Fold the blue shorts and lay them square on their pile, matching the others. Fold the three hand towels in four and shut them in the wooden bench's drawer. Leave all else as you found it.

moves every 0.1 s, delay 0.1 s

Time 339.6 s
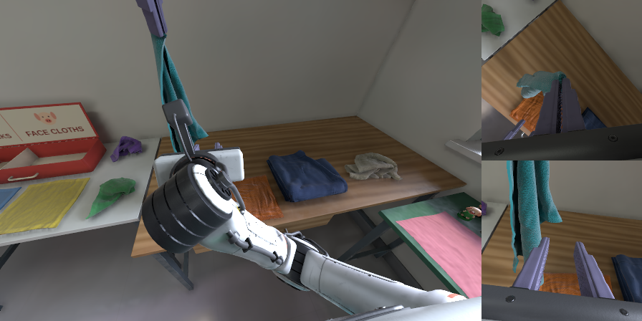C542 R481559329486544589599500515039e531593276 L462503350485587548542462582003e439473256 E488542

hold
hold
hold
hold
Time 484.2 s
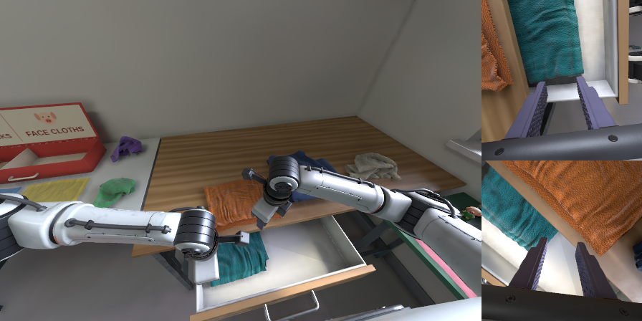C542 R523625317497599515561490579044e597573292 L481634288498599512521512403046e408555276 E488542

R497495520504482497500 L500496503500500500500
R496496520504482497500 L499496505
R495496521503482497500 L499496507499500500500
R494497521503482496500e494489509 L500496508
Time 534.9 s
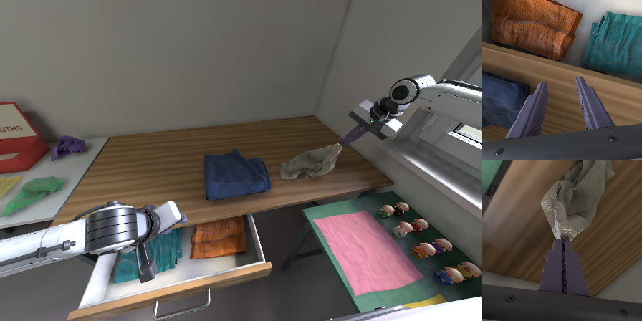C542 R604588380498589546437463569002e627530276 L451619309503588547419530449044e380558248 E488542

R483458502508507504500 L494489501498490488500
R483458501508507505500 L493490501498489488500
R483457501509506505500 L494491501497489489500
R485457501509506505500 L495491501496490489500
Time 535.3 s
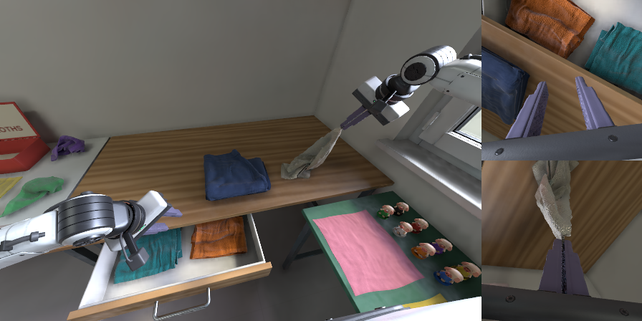C542 R597569380498582557448450569002e628528274 L449614310511589545435541436044e376555241 E488542

R485457500509505505500 L496490500496490488500
R484457499509505505500 L495491500496490488500
R484456498509505505500 L496491501496490488500
R484457498509505506500 L496491501496490488500
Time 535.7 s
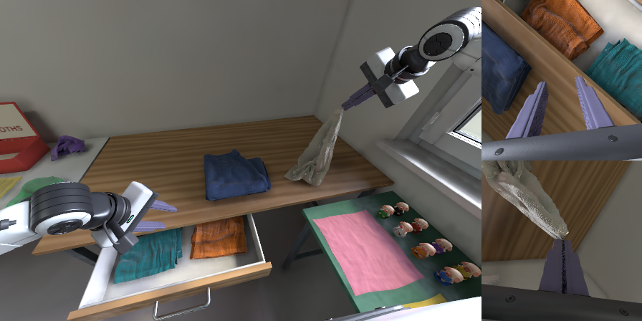C542 R590550380497573568457438566002e628526274 L447610310520589542454546424044e373553236 E488542

R484457498509505506500e498490500 L496491500495490488500
R483458496509505505500e498489500 L496490500495490488500
R482458495509504505500 L496490501494490488500
R481459494509504505500 L496490500493490488500
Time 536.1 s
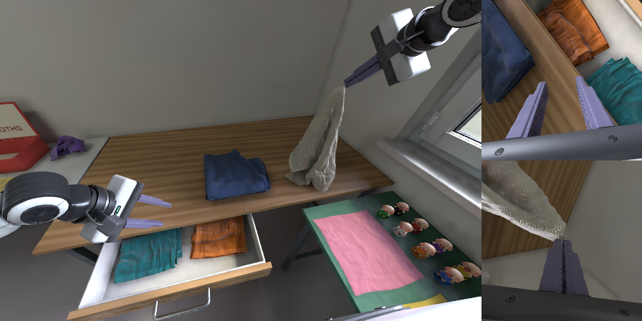C542 R583531378497563577467426559002e627521274 L445606311530587539475547415044e371551231 E488542

R481459493509503505500 L497490500493491488500
R480459491509502504500 L496490499492491489500
R479460489509502504500 L496490499491491489500
R478464487509503504500 L497490499492491488500
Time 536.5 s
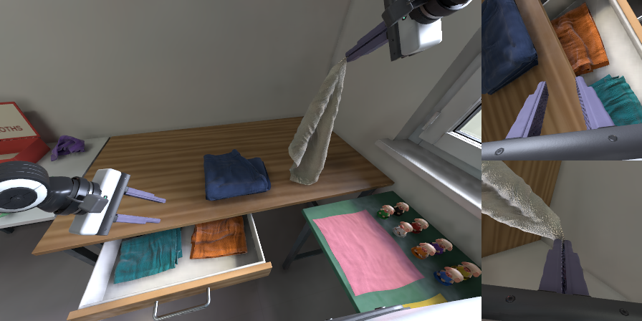C542 R574513375496552585475417550002e625517276 L443601310540585534495539408044e370549228 E488542

R476468485508502505500e494486502 L497491499492491488500
R472475481506500505500 L497492499493492490500
R469482477504499505500 L499493499494495493500
R467487474502498505500 L499494500495497495500
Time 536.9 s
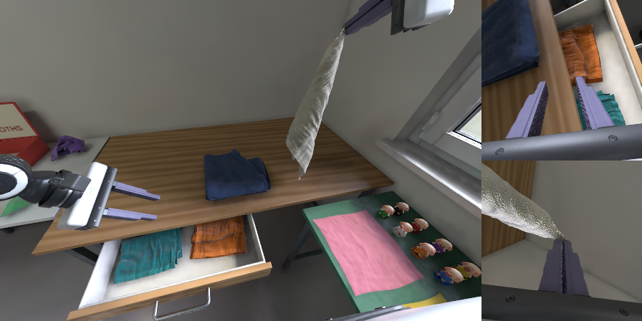C541 R563501367495543590482411541002e622512278 L442598310550582530512527405044e369549226 E488542

R466490472501497504500 L499495501496497495500
R467492471501497504500 L499496500497497496500
R467494470500497504500 L499496499497498496500
R467495470500497504500e489484503 L499496499496498496500
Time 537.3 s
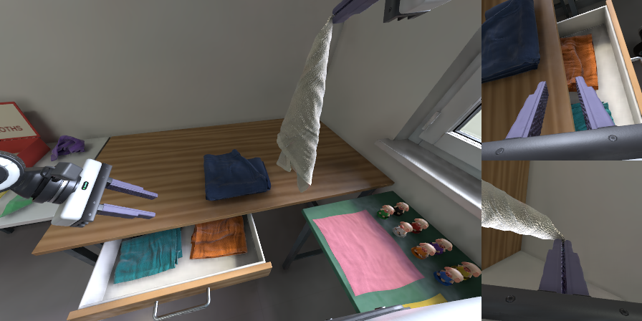C542 R548496355489540591486409539002e618507280 L442595310554580527518521404044e369549226 E488542

R466496470501497504500 L499497500496498496500
R467496470501498504500 L499497500497498496500
R468495471500498504500 L499497500497497496500
R474495477500498503500 L499497500497498497500
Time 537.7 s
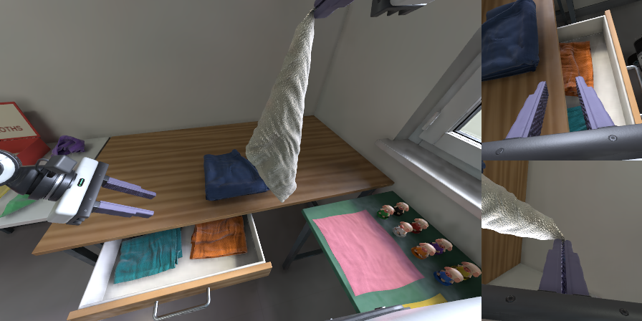C542 R534495342484539591490408537002e612500282 L441594310558578525522514404044e369549226 E488542

R482497484500498502500 L500498500498499498500
R492499493 L500499500
R498500498
R500500500501500501500
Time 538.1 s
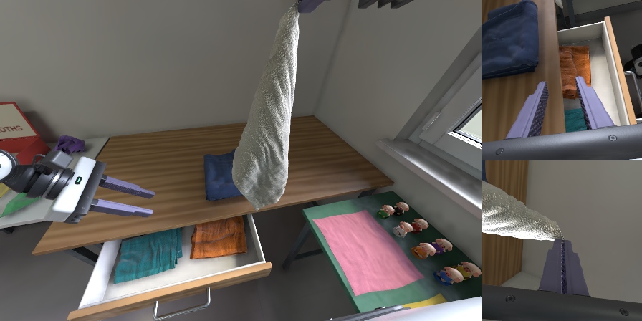C542 R527494336481538590491408537002e609497283 L441593310560577524524511404044e369549226 E488542

L500500500
hold
hold
hold
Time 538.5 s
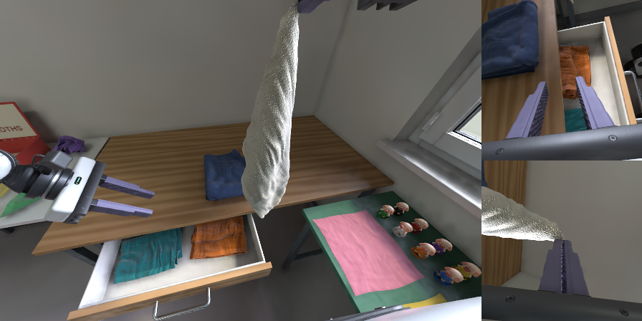C542 R527494336480538591492407537002e609497283 L441593310560577524524511404044e369549226 E488542

hold
hold
hold
R500499500
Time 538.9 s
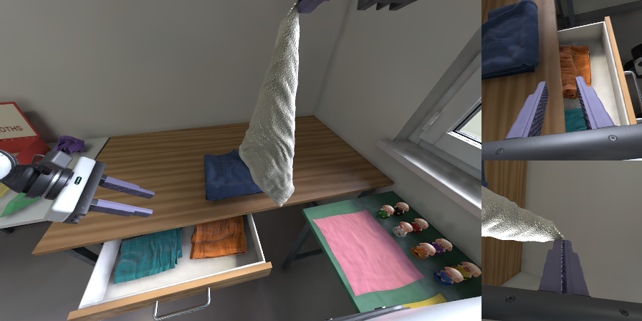C542 R527494336481538591492407537002e609497283 L441593310560577524524511404044e369549226 E488542

hold
hold
hold
hold
